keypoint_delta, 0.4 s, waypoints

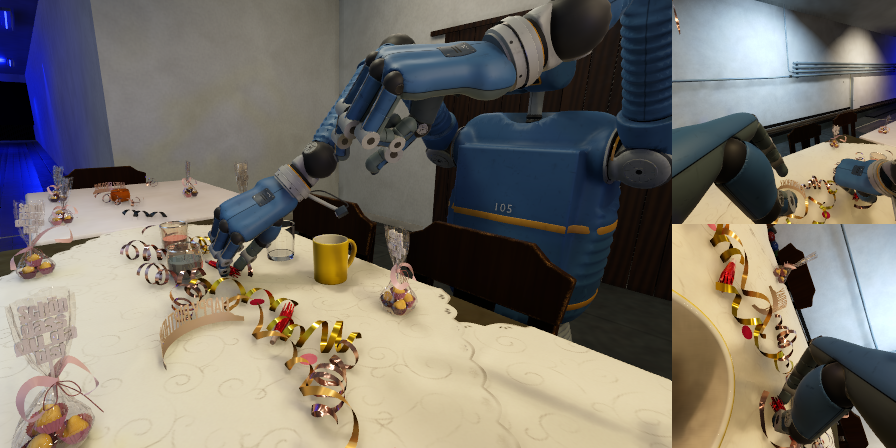R -237 312 811, -46 83 31, -62 -5 -78, 3, tips 26 54 198, 29 95 200, 11 69 111, -18 65 98. L 39 41 581, -47 81 34, 85 33 40, 15, tips 27 -46 198, 28 -104 200, 11 -70 120, -19 -65 107. Camera 340, 0 25 97, 100 0 0

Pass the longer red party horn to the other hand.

R499495500497499496503500503t502511497i501489497m500500492r500502494 L497501505500500501500499502t500500501i500499500m500500500r500500500
